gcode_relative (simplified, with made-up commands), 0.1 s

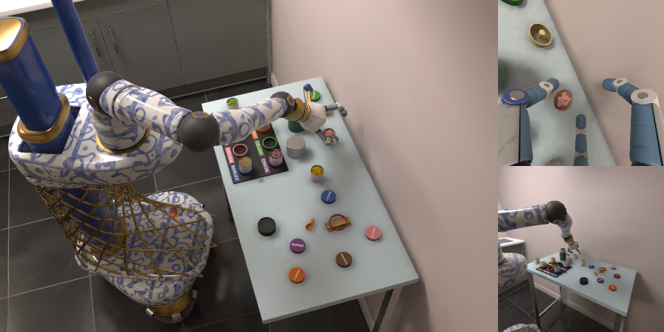R 671 164 821, 60 37 -71, 76 -55 36, 76, tips 0 -46 147, 40 23 147, -40 23 147. Camera 634 -973 2139, -12 58 -80, 99 13 -6

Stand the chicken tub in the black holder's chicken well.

G91 G1 X-1.3 Y1.1 Z-8.4 A0.5 B0.1 C0.0 S54.3
M100 (thumb) 0.0 4.4 0.0
M100 (index) -4.3 -2.1 0.0
M100 (middle) 3.2 -2.1 0.0
